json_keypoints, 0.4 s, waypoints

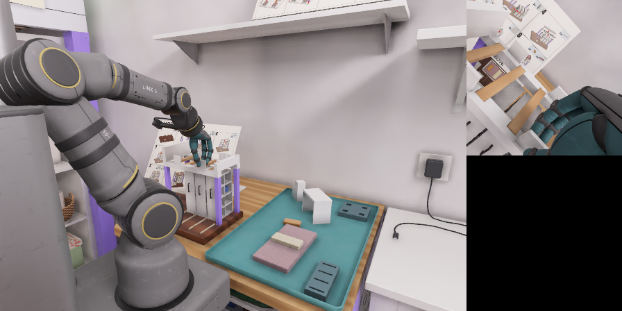R 365 129 210, 4 3 -100, 100 3 5, 15, tips 13 26 104, 20 53 105, 6 53 105. Base. Camera -244 -393 438, 80 54 -26, 56 -83 -2
{"arm": {"points": [359.7, 126.4, 329.4, 347.8, 128.9, 208.8, 382.5, 130.1, 210.4], "thumb": [12.8, 25.6, 104.3], "index": [20.0, 52.7, 105.1], "middle": [5.8, 53.1, 105.3]}, "base": [0.0, 0.0, 0.000]}

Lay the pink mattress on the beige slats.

{"arm": {"points": [360.7, 108.9, 365.7, 336.4, 111.0, 244.5, 395.9, 113.1, 247.2], "thumb": [12.7, 11.0, 104.3], "index": [20.0, 67.2, 105.0], "middle": [5.8, 67.7, 105.3]}, "base": [0.1, -0.4, 0.000]}
